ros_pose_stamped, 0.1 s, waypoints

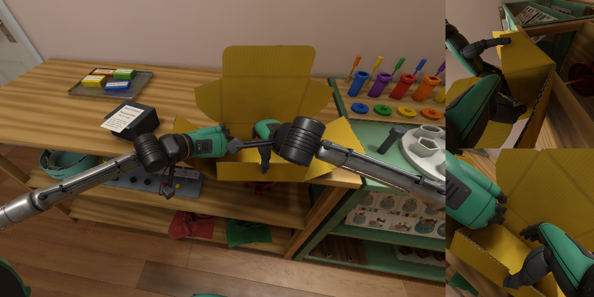R 481 -15 932, 16 4 -99, 95 26 17, 95, tips 16 -7 124, 21 103 125, 4 103 125, -12 104 121, -28 102 103. L 516 99 920, 85 -3 -53, -1 100 -9, 0, tips 16 -41 123, 22 -52 126, 5 -52 125, -12 -46 121, -27 -49 109. Base. Head 10 43. Camera 116 14 1336, 66 13 -74, 17 -98 -1
right_pose: {position: {x: 0.4809, y: -0.0149, z: 0.9323}, orientation: {x: 0.604, y: 0.793, z: 0.065, w: 0.052}}
right_gripper: {position: 0.0948}
right_thumb: {thumb_x: 0.0157, thumb_y: -0.0070, thumb_z: 0.1235}
right_index: {index_x: 0.0210, index_y: 0.1029, index_z: 0.1251}
right_middle: {middle_x: 0.0037, middle_y: 0.1028, middle_z: 0.1253}
right_ring: {ring_x: -0.0122, ring_y: 0.1040, ring_z: 0.1212}
right_little: {little_x: -0.0277, little_y: 0.1023, little_z: 0.1034}
left_pose: {position: {x: 0.5156, y: 0.0991, z: 0.9196}, orientation: {x: -0.027, y: 0.873, z: -0.034, w: 0.485}}
left_gripper: {position: 0.0000}
left_thumb: {thumb_x: 0.0159, thumb_y: -0.0406, thumb_z: 0.1234}
left_index: {index_x: 0.0217, index_y: -0.0522, index_z: 0.1261}
left_middle: {middle_x: 0.0047, middle_y: -0.0525, middle_z: 0.1251}
left_ring: {ring_x: -0.0123, ring_y: -0.0463, ring_z: 0.1212}
left_little: {little_x: -0.0275, little_y: -0.0492, little_z: 0.1091}
base: {forward: 0.0000, left: 0.0000, turn_left: 0.000}
head: {pan: 0.176, tilt: 0.750}

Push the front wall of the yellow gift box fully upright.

right_pose: {position: {x: 0.4822, y: -0.0148, z: 0.9312}, orientation: {x: 0.604, y: 0.793, z: 0.065, w: 0.051}}
right_gripper: {position: 0.0928}
right_thumb: {thumb_x: 0.0161, thumb_y: -0.0055, thumb_z: 0.1239}
right_middle: {middle_x: 0.0037, middle_y: 0.1015, middle_z: 0.1255}
right_ring: {ring_x: -0.0121, ring_y: 0.1041, ring_z: 0.1212}
right_little: {little_x: -0.0276, little_y: 0.1024, little_z: 0.1035}
left_pose: {position: {x: 0.5177, y: 0.1008, z: 0.9063}, orientation: {x: -0.027, y: 0.864, z: -0.025, w: 0.502}}
left_thumb: {thumb_x: 0.0198, thumb_y: -0.0712, thumb_z: 0.1075}
left_index: {index_x: 0.0195, index_y: -0.0321, index_z: 0.1158}
left_middle: {middle_x: 0.0049, middle_y: -0.0439, middle_z: 0.1207}
left_ring: {ring_x: -0.0123, ring_y: -0.0451, ring_z: 0.1210}
left_little: {little_x: -0.0274, little_y: -0.0491, little_z: 0.1091}
base: {forward: -0.0006, left: 0.0000, turn_left: 0.000}
head: {pan: 0.176, tilt: 0.748}
